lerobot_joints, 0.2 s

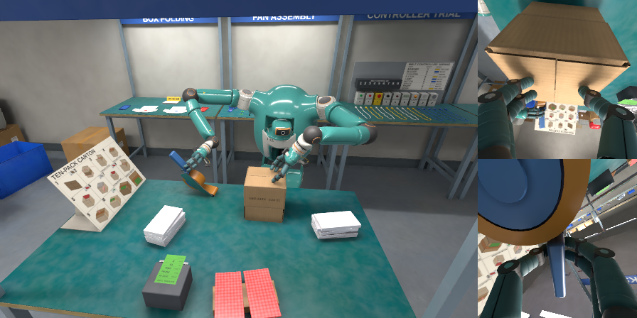R joints 103 82 -123 123 -18 -72 71, 581 -355 158, 96 -16 -22, 25 85 46, 16, tips 0 -17 145, 12 16 146, -12 16 146. L joints 87 59 -53 91 -76 70 63, 559 84 206, 8 -57 -82, 97 24 -7, 66, tips 0 41 146, 12 -44 146, -12 -40 146. Torso joints 434. Base. Camera 1474 288 765, -82 -33 -46, -37 93 -1
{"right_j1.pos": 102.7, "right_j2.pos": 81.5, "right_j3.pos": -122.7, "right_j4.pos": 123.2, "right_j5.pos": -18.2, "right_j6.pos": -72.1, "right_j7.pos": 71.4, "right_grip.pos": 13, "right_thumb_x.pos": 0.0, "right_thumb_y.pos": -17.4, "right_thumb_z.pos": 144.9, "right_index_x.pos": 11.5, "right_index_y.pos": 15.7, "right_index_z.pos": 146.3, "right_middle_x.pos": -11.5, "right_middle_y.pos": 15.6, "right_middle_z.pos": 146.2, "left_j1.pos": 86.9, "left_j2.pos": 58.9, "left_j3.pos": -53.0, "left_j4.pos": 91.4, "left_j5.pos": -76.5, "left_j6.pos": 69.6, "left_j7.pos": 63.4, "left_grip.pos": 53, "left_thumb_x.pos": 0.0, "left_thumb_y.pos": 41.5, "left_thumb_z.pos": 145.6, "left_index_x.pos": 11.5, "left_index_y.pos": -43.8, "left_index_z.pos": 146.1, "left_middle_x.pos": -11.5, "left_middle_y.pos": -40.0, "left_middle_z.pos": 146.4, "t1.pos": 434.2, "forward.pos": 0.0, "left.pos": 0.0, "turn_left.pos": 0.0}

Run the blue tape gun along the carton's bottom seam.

{"right_j1.pos": 97.3, "right_j2.pos": 83.6, "right_j3.pos": -122.5, "right_j4.pos": 124.6, "right_j5.pos": -37.1, "right_j6.pos": -78.5, "right_j7.pos": 73.4, "right_grip.pos": 1, "right_thumb_x.pos": 0.0, "right_thumb_y.pos": 5.7, "right_thumb_z.pos": 134.0, "right_index_x.pos": 11.5, "right_index_y.pos": -1.3, "right_index_z.pos": 139.2, "right_middle_x.pos": -11.5, "right_middle_y.pos": -1.5, "right_middle_z.pos": 139.6, "left_j1.pos": 86.6, "left_j2.pos": 58.3, "left_j3.pos": -53.5, "left_j4.pos": 90.6, "left_j5.pos": -76.6, "left_j6.pos": 69.8, "left_j7.pos": 62.9, "left_grip.pos": 51, "left_thumb_x.pos": 0.0, "left_thumb_y.pos": 41.5, "left_thumb_z.pos": 146.2, "left_index_x.pos": 11.5, "left_index_y.pos": -40.8, "left_index_z.pos": 146.4, "left_middle_x.pos": -11.5, "left_middle_y.pos": -39.9, "left_middle_z.pos": 146.4, "t1.pos": 433.5, "forward.pos": 0.1, "left.pos": 0.2, "turn_left.pos": 0.0}
